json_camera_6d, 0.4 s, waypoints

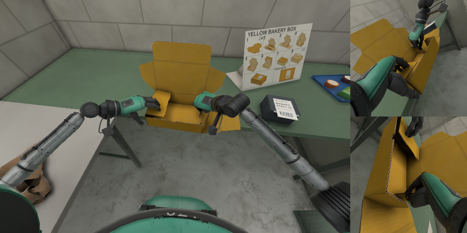R 123 -32 601, 15 23 96, -82 -52 25, 0, tips 10 41 122, 17 51 125, 6 45 62, -10 43 56, -22 42 51. L -110 -5 553, 39 37 85, -77 64 7, 85, tips 15 5 125, 21 -94 125, 4 -96 125, -13 -93 122, -28 -94 107. Base. Head 4 46. Camera 504, -1 -61 -79
{"right": {"position": [0.123, -0.032, 0.601], "rotation": [-0.553, 0.826, -0.105, -0.819, -0.516, 0.252], "gripper": 0.000, "thumb": [0.010, 0.041, 0.122], "index": [0.017, 0.051, 0.125], "middle": [0.006, 0.045, 0.062], "ring": [-0.010, 0.043, 0.056], "little": [-0.022, 0.042, 0.051]}, "left": {"position": [-0.110, -0.005, 0.553], "rotation": [0.513, 0.676, -0.529, -0.766, 0.638, 0.073], "gripper": 0.085, "thumb": [0.015, 0.005, 0.125], "index": [0.021, -0.094, 0.125], "middle": [0.004, -0.096, 0.125], "ring": [-0.013, -0.093, 0.122], "little": [-0.028, -0.094, 0.107]}, "base": [0.000, 0.000, 0.000], "head": [0.071, 0.802]}

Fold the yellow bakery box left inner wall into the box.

{"right": {"position": [0.123, -0.024, 0.610], "rotation": [-0.549, 0.827, -0.122, -0.820, -0.505, 0.268], "gripper": 0.000, "thumb": [0.021, 0.077, 0.100], "index": [0.026, 0.012, 0.096], "middle": [0.006, 0.045, 0.063], "ring": [-0.010, 0.043, 0.056], "little": [-0.022, 0.042, 0.050]}, "left": {"position": [-0.113, -0.006, 0.579], "rotation": [0.236, 0.764, -0.600, -0.893, 0.414, 0.177], "gripper": 0.086, "thumb": [0.015, 0.004, 0.124], "index": [0.021, -0.097, 0.125], "middle": [0.004, -0.098, 0.125], "ring": [-0.013, -0.101, 0.121], "little": [-0.028, -0.097, 0.106]}, "base": [0.001, 0.000, 0.000], "head": [0.069, 0.802]}
